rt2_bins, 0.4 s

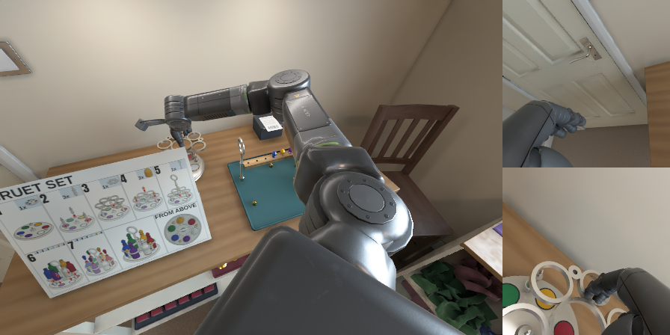R 591 -370 121, 1 -1 -100, 89 -47 1, 81, tips 15 1 125, 23 97 126, 7 97 125, -10 43 56, -22 42 51. L 567 210 459, 0 0 -100, -100 0 0, 96, tips 15 12 123, 21 -106 124, 4 -106 125, -13 -107 122, -28 -104 102. Base. Head -54 46. Camera 54 -66 603, 38 -56 -73, -81 -59 2

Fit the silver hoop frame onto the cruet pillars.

0 140 150 111 128 128 128 80 128 128 128 128 128 128 128 128 128 128 128 128 128 128 128 128 128 128 128 128 128 0 128 128 128 128 128 128 128 128 128 128 128 128 128 128 128 128 128 128 128 128
